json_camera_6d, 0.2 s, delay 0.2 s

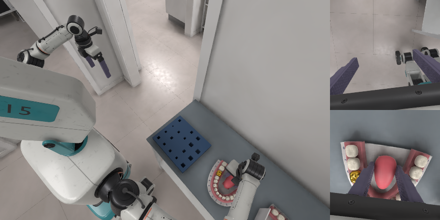R 330 349 808, 5 51 86, 66 63 -41, 49. L -361 -223 905, 5 51 86, 78 51 -35, 128. Base. Camera 1786, -5 -51 -86
{"right": {"position": [0.330, 0.349, 0.808], "rotation": [0.751, -0.584, 0.308, 0.659, 0.629, -0.413], "gripper": 0.049}, "left": {"position": [-0.361, -0.223, 0.905], "rotation": [0.618, -0.691, 0.374, 0.784, 0.509, -0.354], "gripper": 0.128}, "base": [0.000, 0.000, 0.000]}

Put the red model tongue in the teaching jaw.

{"right": {"position": [0.330, 0.344, 0.799], "rotation": [0.750, -0.585, 0.310, 0.660, 0.627, -0.413], "gripper": 0.060}, "left": {"position": [-0.361, -0.223, 0.905], "rotation": [0.618, -0.691, 0.374, 0.784, 0.509, -0.355], "gripper": 0.128}, "base": [0.000, 0.000, 0.000]}
